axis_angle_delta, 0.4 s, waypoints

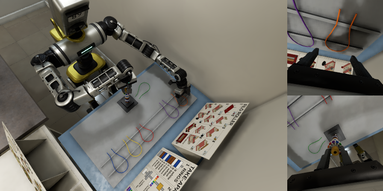R 409 26 223, 0 0 -100, -30 -96 1, 31. L 682 321 69, 50 -1 -87, 2 100 0, 97. Base. Camera 734 -232 984, -26 35 -90, 72 69 6

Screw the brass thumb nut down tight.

right position: 0.0 0.0 0.0; rotation: 0.00 0.00 1.00 54.1
left position: 0.0 0.0 0.0
base: 0.0 0.0 0.0
